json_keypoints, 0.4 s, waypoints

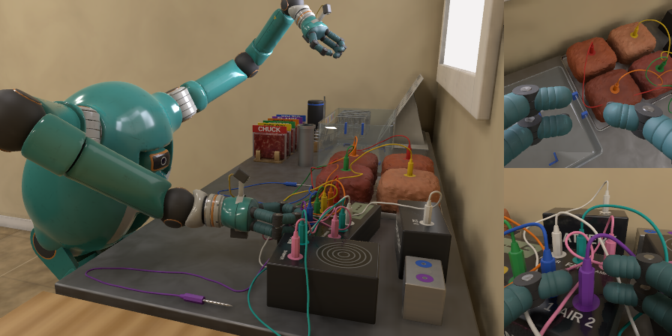R 652 -305 71, 98 20 -4, 20 -98 8, 22, tips 0 -20 130, 12 19 130, -12 19 131. L 596 293 349, 66 -35 -66, -48 -88 0, 22, tips 0 20 130, 12 -20 131, -12 -19 130. Base. Camera 803 -980 346, -34 91 -26, 94 34 -1
{"right": {"points": [534.5, -329.1, 75.7, 647.7, -284.7, 69.1, 656.2, -325.5, 72.4], "thumb": [0.0, -20.2, 130.3], "index": [11.5, 18.7, 130.2], "middle": [-11.5, 18.7, 130.7]}, "left": {"points": [516.9, 335.6, 428.1, 586.0, 274.5, 348.5, 606.1, 311.7, 348.6], "thumb": [0.0, 20.1, 129.6], "index": [11.5, -19.5, 131.0], "middle": [-11.5, -19.1, 130.1]}, "base": [0.0, 0.0, 0.000]}

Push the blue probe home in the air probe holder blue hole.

{"right": {"points": [523.5, -331.6, 78.3, 636.6, -286.6, 71.8, 645.3, -328.4, 75.1], "thumb": [0.0, -21.7, 130.6], "index": [11.5, 19.4, 130.2], "middle": [-11.5, 19.2, 130.6]}, "left": {"points": [516.9, 335.7, 428.0, 585.8, 274.3, 348.4, 606.2, 312.0, 348.5], "thumb": [0.0, 19.9, 129.5], "index": [11.5, -20.0, 130.2], "middle": [-11.5, -19.0, 130.1]}, "base": [0.0, 0.3, 0.000]}
